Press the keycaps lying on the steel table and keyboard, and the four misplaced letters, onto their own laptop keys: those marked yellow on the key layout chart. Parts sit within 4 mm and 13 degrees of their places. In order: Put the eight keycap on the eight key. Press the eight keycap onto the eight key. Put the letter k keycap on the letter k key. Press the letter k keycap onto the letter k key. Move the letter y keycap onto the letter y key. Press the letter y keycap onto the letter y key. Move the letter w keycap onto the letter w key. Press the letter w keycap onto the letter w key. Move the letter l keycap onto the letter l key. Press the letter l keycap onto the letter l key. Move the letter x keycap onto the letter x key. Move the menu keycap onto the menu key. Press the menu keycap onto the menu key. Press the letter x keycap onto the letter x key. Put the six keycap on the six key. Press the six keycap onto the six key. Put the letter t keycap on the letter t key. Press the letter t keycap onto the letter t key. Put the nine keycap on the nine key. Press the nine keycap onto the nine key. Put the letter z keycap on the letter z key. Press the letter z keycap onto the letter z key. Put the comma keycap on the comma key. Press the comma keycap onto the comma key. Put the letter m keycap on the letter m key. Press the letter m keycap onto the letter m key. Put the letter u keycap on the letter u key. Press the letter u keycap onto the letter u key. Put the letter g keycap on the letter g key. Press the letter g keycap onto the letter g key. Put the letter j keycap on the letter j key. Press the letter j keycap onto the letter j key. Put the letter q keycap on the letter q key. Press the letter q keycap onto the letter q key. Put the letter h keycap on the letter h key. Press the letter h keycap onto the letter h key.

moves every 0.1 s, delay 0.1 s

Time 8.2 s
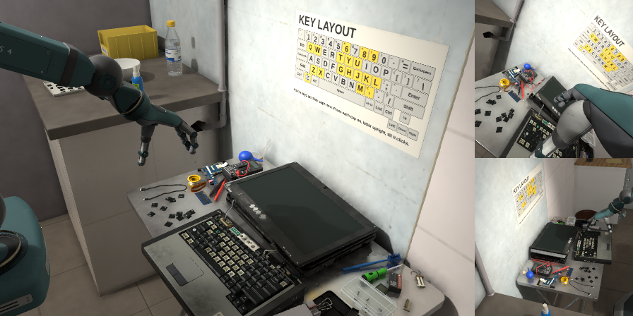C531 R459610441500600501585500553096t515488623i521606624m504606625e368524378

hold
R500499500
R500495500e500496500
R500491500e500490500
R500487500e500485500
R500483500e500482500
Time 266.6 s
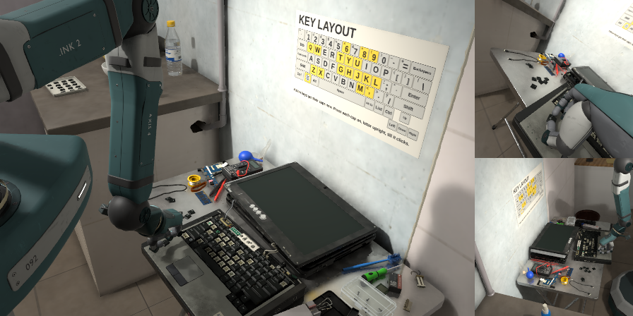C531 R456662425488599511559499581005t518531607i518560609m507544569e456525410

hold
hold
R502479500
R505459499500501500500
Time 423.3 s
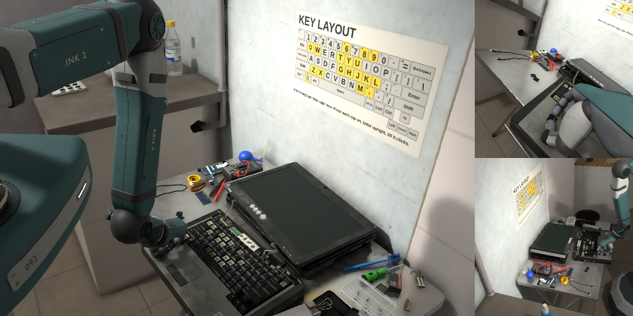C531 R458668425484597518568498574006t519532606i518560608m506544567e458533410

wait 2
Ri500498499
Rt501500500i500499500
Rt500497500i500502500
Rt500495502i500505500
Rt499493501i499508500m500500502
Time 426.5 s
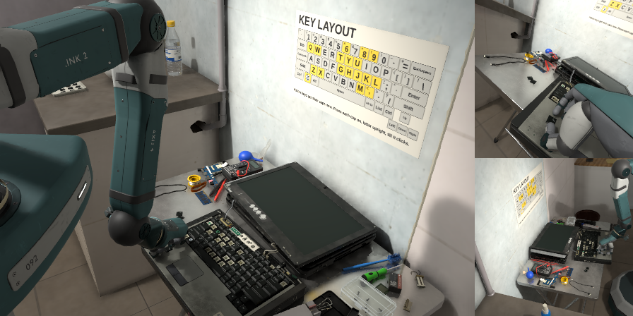C531 R457666425481595524573498568010t517528606i518561607m506544568e458532410

R500491499t500505500i500496500
R500498500500500500500i500495500
R500500500t501504500i501495500
Rt500503500i500495500
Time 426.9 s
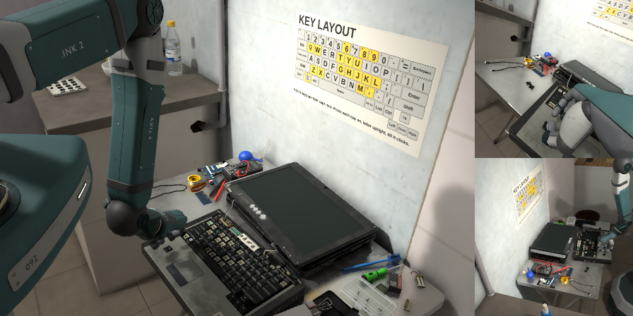C531 R458661425481595524573498568002t517533606i518557608m506543574e458527409

Rt500503500i500495500
R500498500t500499499i500499499
R500497500t500501499i500498499m500500498
Rt500504500i500499500m500501500
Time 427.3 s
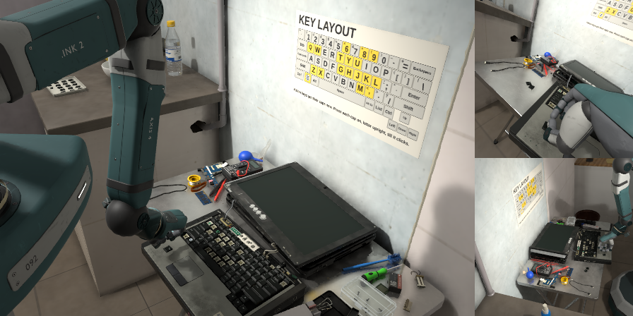C531 R458660425481595524573498568000t517536606i519552608m506543574e458527409

Rt500504501
Rt500504500m500500501
Rt500504500
R502500498t500495500i499509500
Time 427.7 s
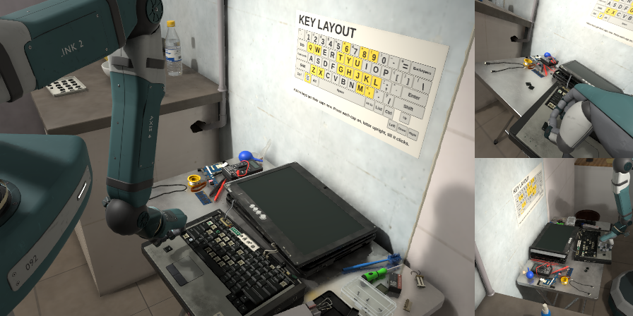C531 R458660425481595524573498568000t517539606i519552608m506544574e458526409

R506500493500502499500t499487500i498516499
R510501489500503500500t500487500
R507501493
R502500497500501500500
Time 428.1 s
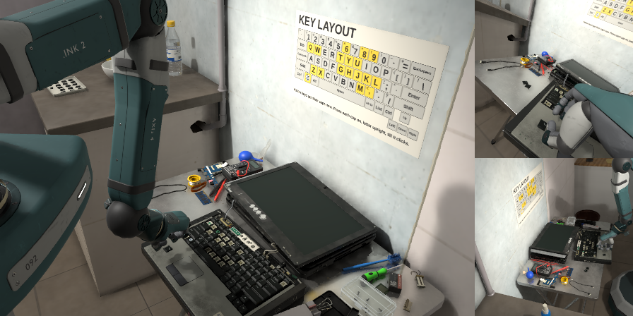C531 R460660422482595524575497566010t517530606i518565608m506543574e461527408

hold
hold
hold
R497507504500498500500
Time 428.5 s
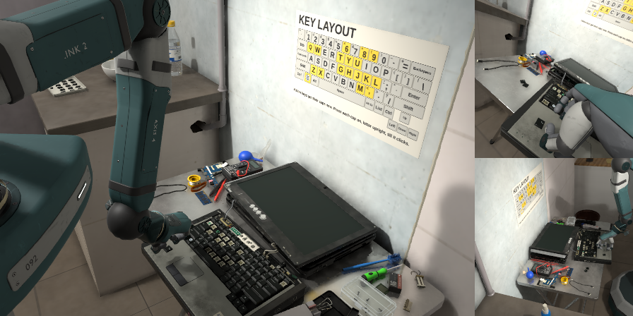C531 R460660421482595525576497565014t517527606i517568607m506543574e461527408

R493514507500497500500
R493515507500497500500
R495513504
R498510502500499500500
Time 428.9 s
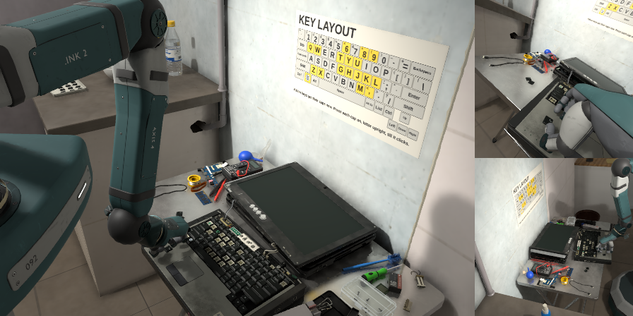C531 R458666424481595524573497568014t517526606i517568607m506543574e459531409

R499508501
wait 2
Rt500499501
hold
Rt500504501i500495500
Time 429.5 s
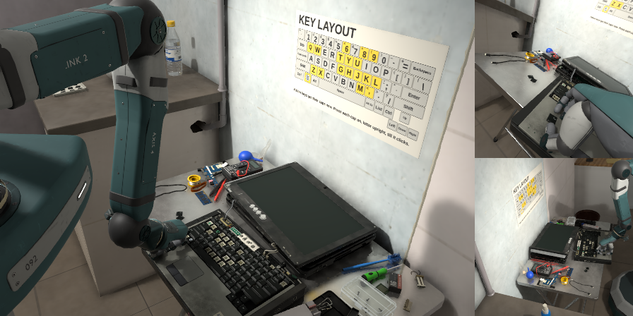C531 R457668424481595523573498569014t517527606i517568607m506543574e459534410

hold
hold
Ri500495500
Rt500502500i501495500
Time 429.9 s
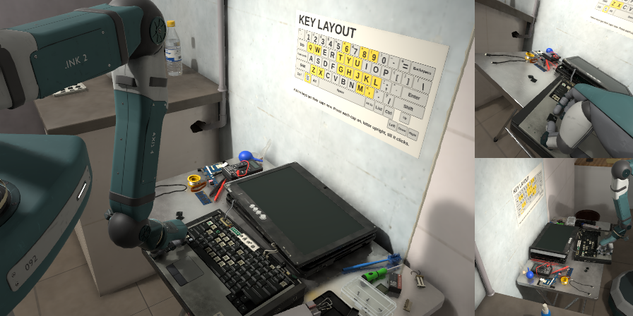C531 R457668424481595523573498569008t518530606i518563608m506543574e459534410

hold
Rt500503500i501495500
Rt499500500i500499499
Rt500501500i500498499m500500497
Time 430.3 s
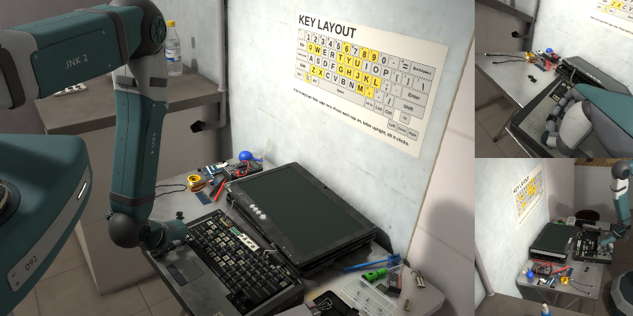C531 R457668424481595523573498568006t518531606i518560608m506543574e459534410

hold
Rt500502500i501497499m500500497
Rm500500497
hold
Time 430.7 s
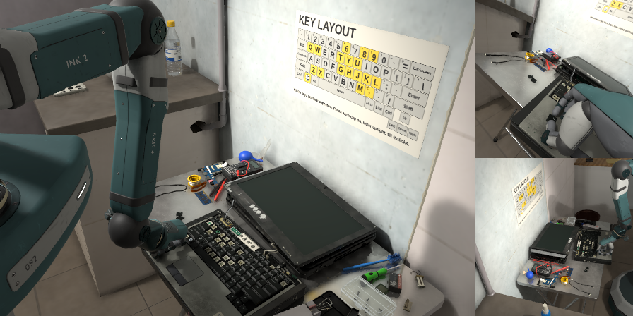C531 R457668424481595523573498568005t518531606i518560608m506543571e459534410

hold
hold
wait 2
R501498500
R501494500
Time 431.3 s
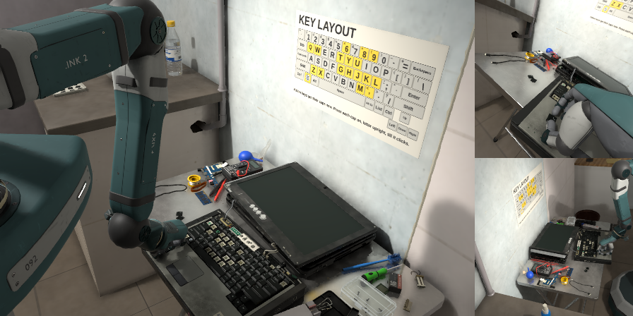C531 R458668424481595523573498568005t518532606i519560608m506543569e459534410

R500485500
R500479499
R500485499
R500495500
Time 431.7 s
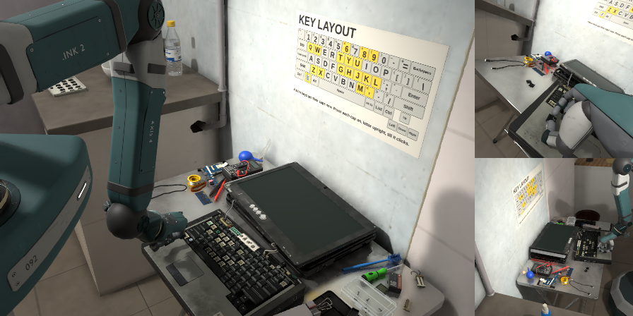C531 R458661424481595524573497568005t518532607i519560608m506543569e459528409

hold
hold
R499500500496494497500
R499500501492488494500
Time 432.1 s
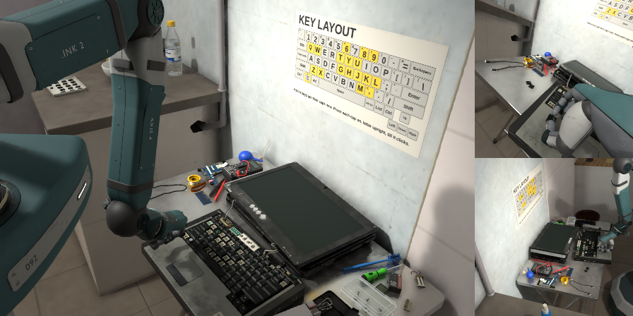C531 R458661424482596522572498569005t518532607i519560608m506543569e458527409

R500499502491486493500
R500499501491486493500
R499500500491486493500
R499500501491486493500
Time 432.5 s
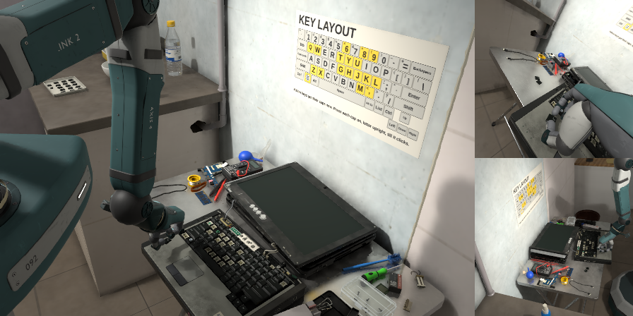C531 R458661424489599506556501583005t518532607i519560608m506543569e457523409

R499500501491485494500
R499499501492485494500
R500499501492485494500
R500500501492485494500
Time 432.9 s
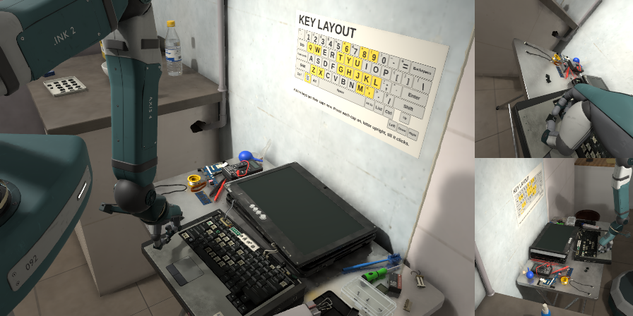C531 R458661424500600492536508593005t518532607i519560608m506543569e455519409

R499500501492485495500
R499500501492485495500
R499500501493485495500
R499500501493485495500
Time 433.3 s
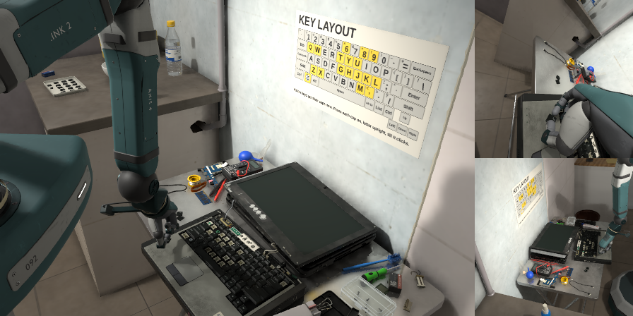C531 R458661424511598481515517597005t518532607i519560608m506543569e454516409

R499500501492484496500
R499500501492484496500
R499500501493484496500
R499500501494484496500
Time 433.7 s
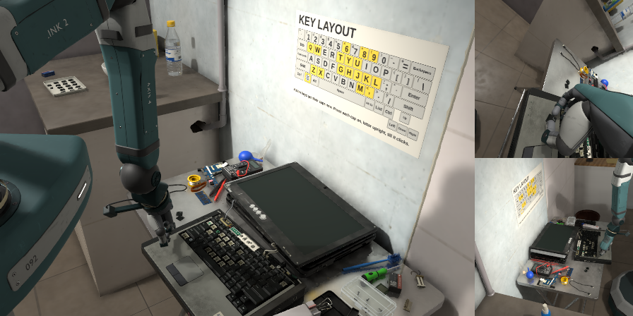C531 R458661424523594474493528596005t518532607i519560608m506543569e452515409

R499500501494484496500
R499500501493484497500
R499501500493484497500
R499501500494483497500
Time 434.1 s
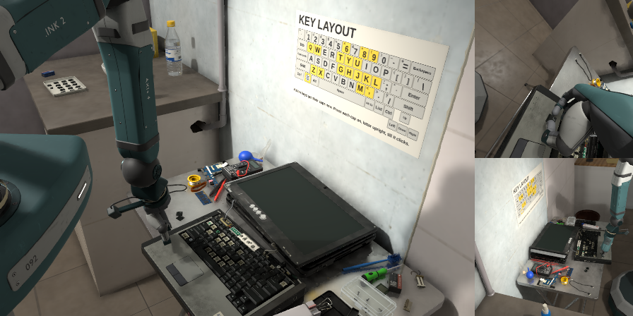C531 R459661424535589472472538588005t518532607i519560608m506543569e450514410

R499501501494483497500
R499500501494483498500
R499501500494483498500
R499501500494484498500
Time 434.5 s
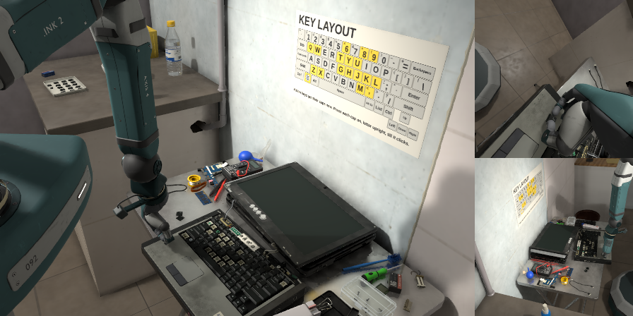C531 R459661425546585475452548574005t518532607i519560608m506543569e448514410

R499502500494484498500
R499502501494484499500
R499505501496489499500
R500507500498494500500
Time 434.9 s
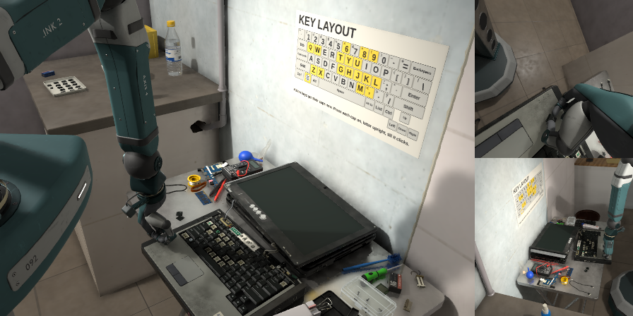C531 R458662425554582480438555556005t518532607i519560608m506543569e447515411

hold
R500501499500499500500
hold
hold
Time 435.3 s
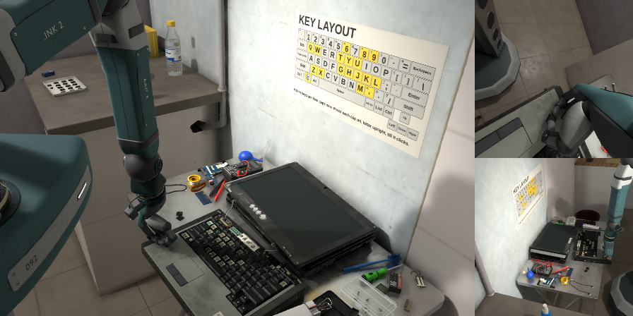C531 R458664425555581481436556553005t518532607i519560608m506543569e447517412

Rt500501499i500498499m500500499
R500500500i500499500
Rt500499500i500501500m500500501
Rt500496501i500504500m500500501
Rt500494501i500506500
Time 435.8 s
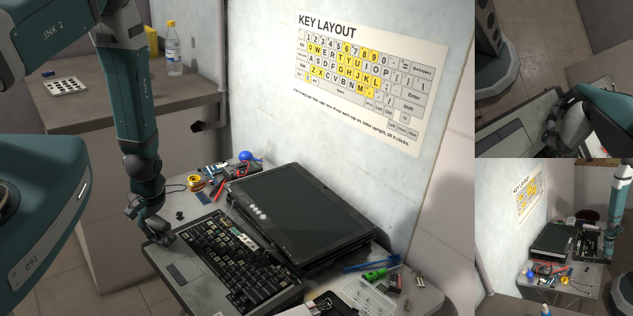C531 R458664425555581481436556553005t518531607i519560609m506543569e447517412

Rt499493501i498511500m500500502
Rt499496500i498511500m500500503
Rt499498499i498511500m500500504
Ri498509500
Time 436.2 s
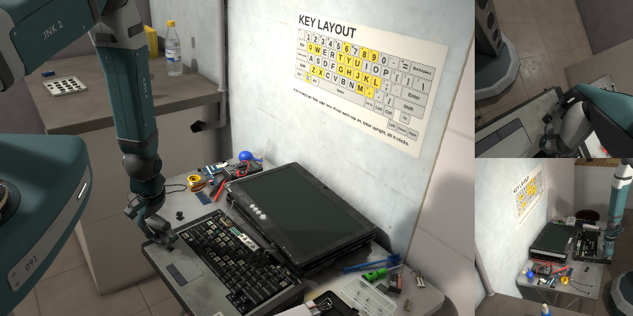C531 R458663425555581481436556553015t518524608i518566607m506543571e446517412

hold
hold
hold
R502501499i499505502
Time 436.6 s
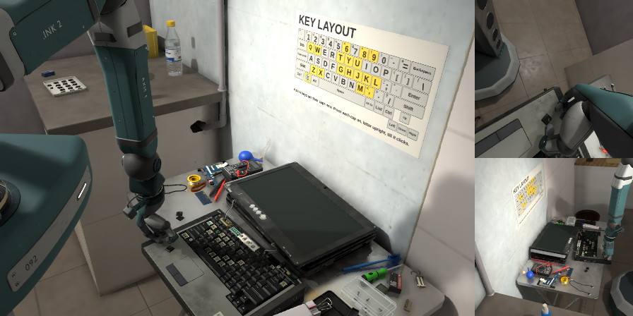C531 R458663425555581481436555553018t517524607i517570606m506543574e446517412

R503496499
R503490499t500501500i499502503
R502491499i500498501
Ri501495500
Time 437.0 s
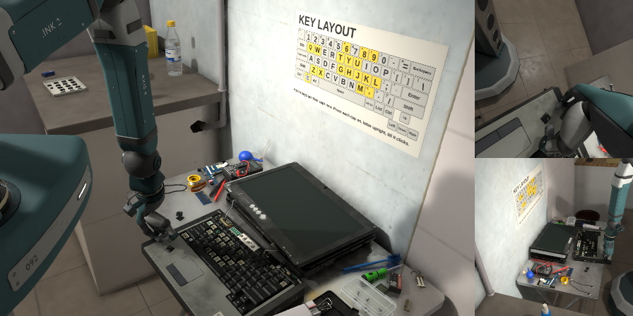C531 R458661425555581481436556553020t517524607i516575608m506543574e446515411

R501500499i501495499m500500501
hold
R501500500501502500500i500499499
R501500499504512501500t499500499i500498499m500500499
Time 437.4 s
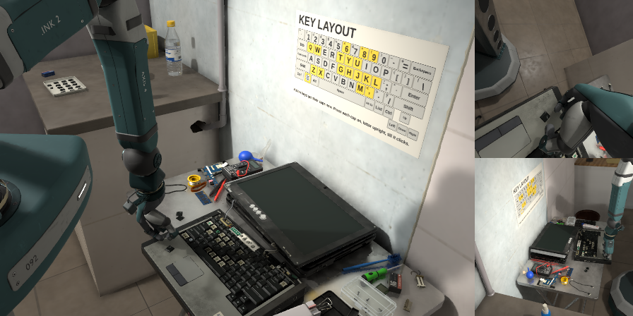C531 R458660425555581481436556553017t517525607i517570608m506543574e446514411

R502499498507522502500t500501500i500498500m500501500
R504499498509526503500t500500499i500497499m500500499
R504499498510526503500t500499500i500500501m500500501
R503499498510526504500t500501500
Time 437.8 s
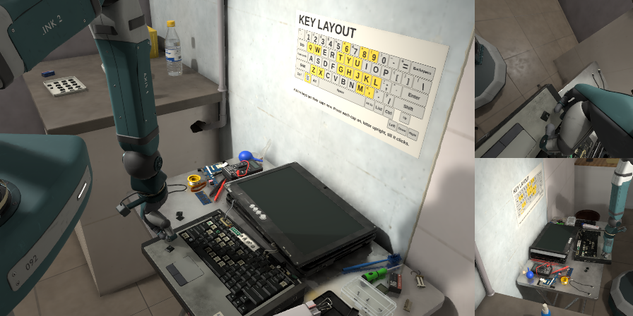C531 R459660424546585474452548574015t517526606i517568608m506544574e448513410

R503500497510526505500i500501500
R504500498511526505500t500501500
R503499497511525505500
R503499497511525506500
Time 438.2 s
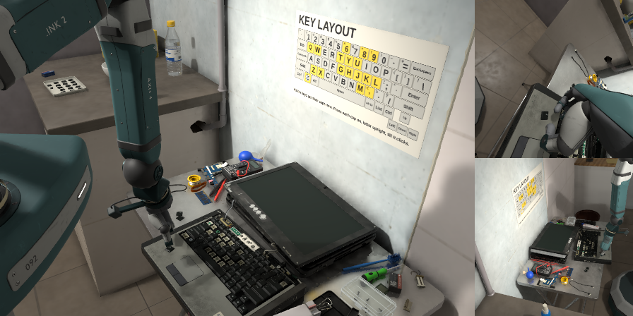C531 R460660423529592473484533593014t517526606i517568608m506543575e452514409

R503500497512525507500
R503500498512525507500
R503500497512524508500
R504500497513524508500
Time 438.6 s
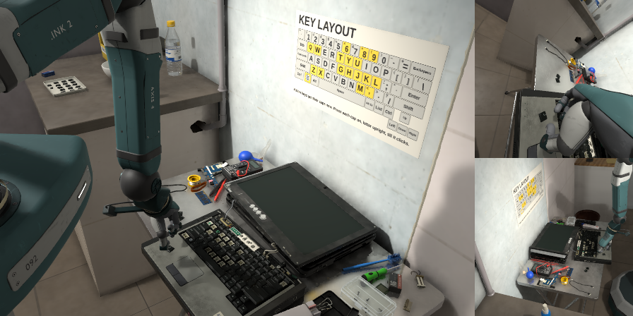C531 R460660423510598482519516597015t517526606i517568607m506543575e455516408

R503500496513524508500
R503500497514523509500
R503500497513521509500
R502500498508513506500
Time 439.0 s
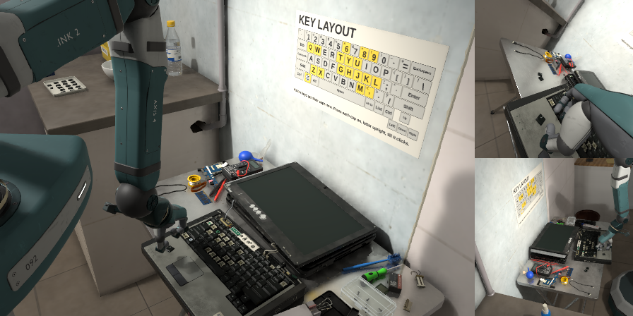C531 R461660422494600501551502586015t517526606i517568607m506543575e459520408

hold
hold
hold
hold
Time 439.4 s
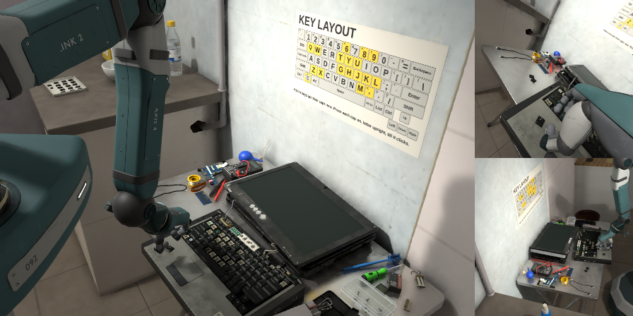C531 R461660422489599509561499579015t517526606i517568607m506543575e460522408

R497507503500499500500
R494514505500497500500
R495516505
R496513504
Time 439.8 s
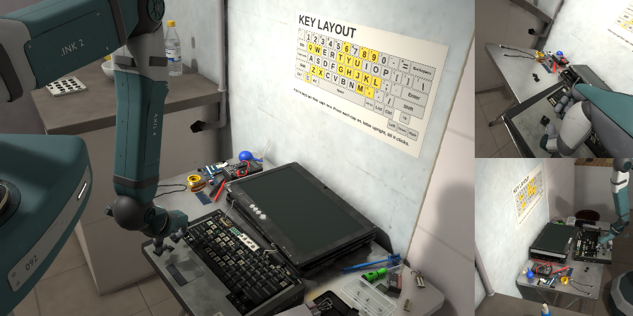C531 R460664424489599509559499581015t517526606i517568607m506543575e459525409

R498510501500499500500
R499507500
R500504500
hold
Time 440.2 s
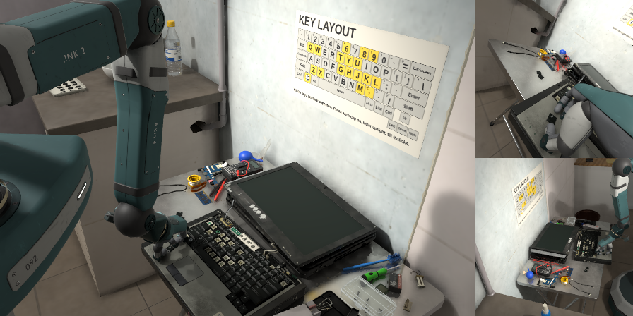C531 R459668424489599509558499581014t517526606i517568607m506543575e458530410

hold
Rt501504501i501495501
hold
Ri500495500
Rt500503500i500495500
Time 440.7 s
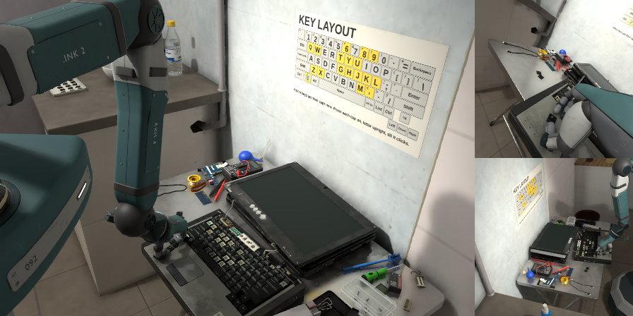C531 R459668424489599509558499581010t517529606i518564608m506543575e458530410

Ri500495500
Rt500502500i501495500
Rt500503500i501495500
Rt500500499i500499499m500500499
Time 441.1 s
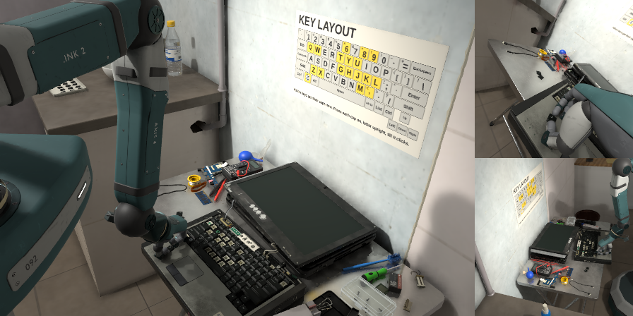C531 R459668424489599509558499581006t518531606i518560608m506543575e458530410

Ri500499499m500500497
hold
Rm500500497
R500497499t500501500i500498499m500500497
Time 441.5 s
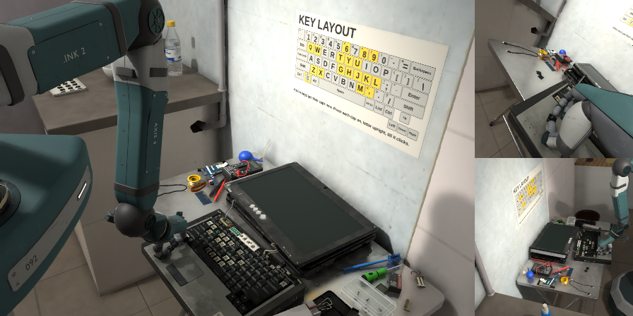C531 R459668424489599509558499581006t518530606i518560608m506543572e458530410

R500493500
R500485500
R500479499
R500485500t500502499m500500498
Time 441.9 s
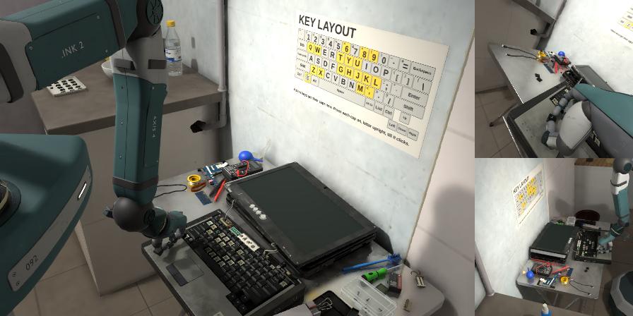C531 R459664424489599509558499581006t518531606i518560608m507544570e458527409

R500495500
hold
hold
R518500495500505500500
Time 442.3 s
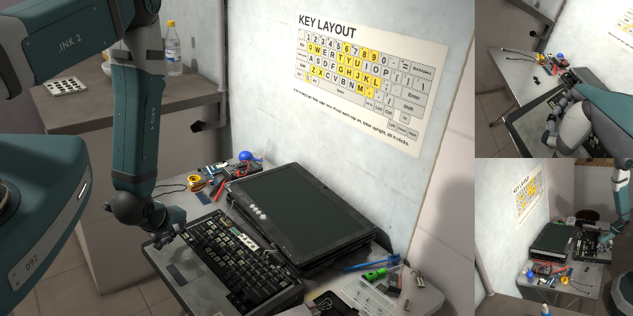C531 R459661424489599509558499581006t518531606i518560608m507544568e458523409

R536500490500510499500
R543500488500511499500
R544499487500511499500
R544500487499511499500
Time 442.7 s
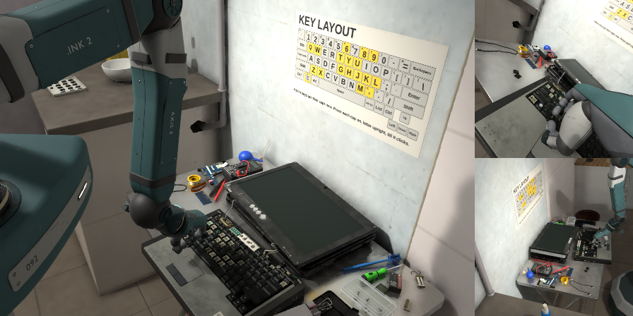C531 R474661420491599510569499573006t518531606i518560608m507544568e467523404

R544502487499510499500
R543507487499510499500
R539511488499509499500
R524508492
